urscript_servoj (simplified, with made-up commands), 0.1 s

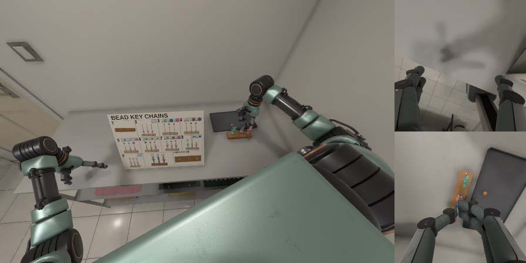R joints 1 61 106 62 -99 15, 416 -468 925, 0 0 -100, 100 -2 0, 0, tips 0 -6 144, 12 3 145, -12 4 146. L joints 23 17 90 17 -113 90, 522 340 876, 0 0 -100, 0 -100 0, 126, tips 0 75 145, 12 -74 147, -12 -74 147. Torso joints 734. Base. Camera 119 -33 1486, 52 -26 -81, -44 -90 0
right: servoj([0.0188, 1.0598, 1.8449, 1.0828, -1.7233, 0.2639])
right: rq_move(255)
right: set_thumb([0.000, -0.006, 0.144])
right: set_index([0.012, 0.003, 0.145])
right: set_middle([-0.012, 0.004, 0.146])
left: servoj([0.4070, 0.2955, 1.5678, 0.2943, -1.9746, 1.5695])
left: rq_move(0)
left: set_thumb([0.000, 0.075, 0.145])
left: set_index([0.012, -0.074, 0.147])
left: set_middle([-0.012, -0.074, 0.147])
set_torso([0.734])
set_base([0.000, 0.000, 0.0000])

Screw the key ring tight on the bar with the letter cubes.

right: servoj([0.0107, 1.0720, 1.8480, 1.0916, -1.7104, 0.6999])
right: set_thumb([0.000, 0.001, 0.140])
right: set_index([0.012, -0.001, 0.143])
right: set_middle([-0.012, -0.005, 0.142])
left: servoj([0.4065, 0.2961, 1.5685, 0.2951, -1.9748, 1.5698])
set_base([0.000, 0.000, -0.0002])
